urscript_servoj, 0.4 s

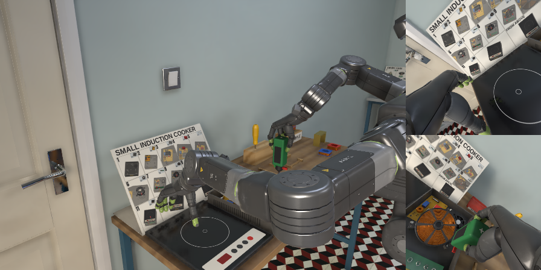R joints 112 18 -101 118 66 -80 101, 415 22 225, 0 3 -100, 100 7 0, 36, tips 14 20 124, 23 71 125, 6 71 125, -10 42 56, -22 42 51. L joints 54 88 -60 104 72 -47 23, 453 471 134, 1 0 -100, -100 -1 -1, 96, tips 15 12 123, 21 -106 124, 4 -106 125, -13 -107 122, -28 -104 102. Torso joints 284. Base. Camera -135 940 627, 69 -65 -32, -69 -72 -2
servoj([1.9475, 0.3128, -1.7680, 2.0528, 1.1525, -1.3927, 1.7553]) # right
rq_move(160) # right
set_thumb([0.014, 0.020, 0.124]) # right
set_index([0.023, 0.071, 0.125]) # right
set_middle([0.006, 0.071, 0.125]) # right
set_ring([-0.010, 0.042, 0.056]) # right
set_little([-0.022, 0.042, 0.051]) # right
servoj([0.9405, 1.5278, -1.0391, 1.8226, 1.2606, -0.8235, 0.4097]) # left
rq_move(0) # left
set_thumb([0.015, 0.012, 0.123]) # left
set_index([0.021, -0.106, 0.124]) # left
set_middle([0.004, -0.106, 0.125]) # left
set_ring([-0.013, -0.107, 0.122]) # left
set_little([-0.028, -0.104, 0.102]) # left
set_torso([0.284])
set_base([0.000, 0.000, 0.0000])

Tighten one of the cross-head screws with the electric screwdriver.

servoj([1.9384, 0.3127, -1.7771, 2.0588, 1.1375, -1.3892, 1.7629]) # right
rq_move(200) # right
set_thumb([0.018, 0.055, 0.113]) # right
set_index([0.022, 0.053, 0.121]) # right
set_middle([0.005, 0.054, 0.119]) # right
set_ring([-0.010, 0.043, 0.056]) # right
servoj([0.9411, 1.5271, -1.0388, 1.8220, 1.2609, -0.8245, 0.4092]) # left
